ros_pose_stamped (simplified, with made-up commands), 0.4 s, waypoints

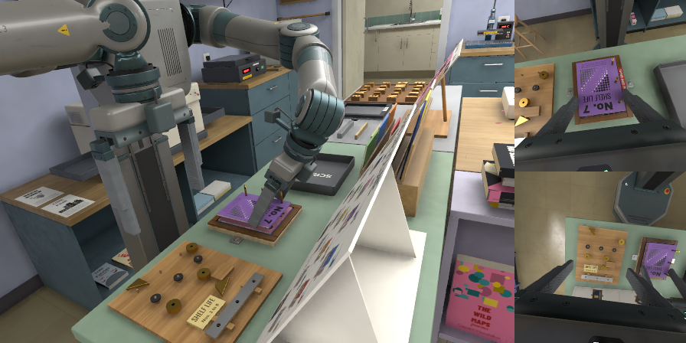R 504 -370 186, 0 0 -100, 0 100 0, 128. L 530 -133 45, -50 -2 -86, -3 100 0, 107. Camera 891 -651 431, -53 73 -42, 83 54 -11
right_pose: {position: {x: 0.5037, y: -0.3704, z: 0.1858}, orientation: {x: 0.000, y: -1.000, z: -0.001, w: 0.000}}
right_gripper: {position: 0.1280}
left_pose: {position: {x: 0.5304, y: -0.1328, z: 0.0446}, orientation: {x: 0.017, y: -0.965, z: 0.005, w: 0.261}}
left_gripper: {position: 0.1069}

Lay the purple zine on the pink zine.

right_pose: {position: {x: 0.5037, y: -0.3705, z: 0.1858}, orientation: {x: 0.000, y: -1.000, z: 0.000, w: 0.001}}
left_pose: {position: {x: 0.5309, y: -0.1328, z: 0.0366}, orientation: {x: 0.017, y: -0.966, z: 0.006, w: 0.259}}
left_gripper: {position: 0.0969}
